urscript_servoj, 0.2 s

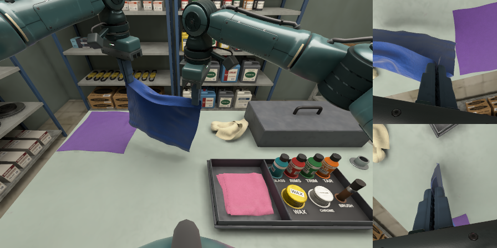R joints 100 12 -84 71 93 -99 -12, 529 -29 293, 7 0 -100, -94 32 -7, 3. L joints 109 23 -95 56 101 -99 5, 597 184 333, 7 2 -100, 48 88 5, 3. Torso joints 428. Base. Head 0 40. Camera 114 0 546, 77 0 -64, 0 -100 0
servoj([1.7483, 0.2094, -1.4578, 1.2409, 1.6281, -1.7331, -0.2024]) # right
rq_move(249) # right
servoj([1.9014, 0.3936, -1.6651, 0.9797, 1.7548, -1.7193, 0.0866]) # left
rq_move(249) # left
set_torso([0.428])
set_base([0.000, 0.000, 0.0000])
set_head([0.0003, 0.6969])

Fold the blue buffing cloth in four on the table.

servoj([1.7440, 0.1755, -1.4679, 1.1281, 1.5844, -1.7025, -0.4099]) # right
rq_move(248) # right
servoj([1.9171, 0.4126, -1.7059, 1.0141, 1.7656, -1.6678, 0.2079]) # left
rq_move(248) # left
set_head([0.0003, 0.6982])
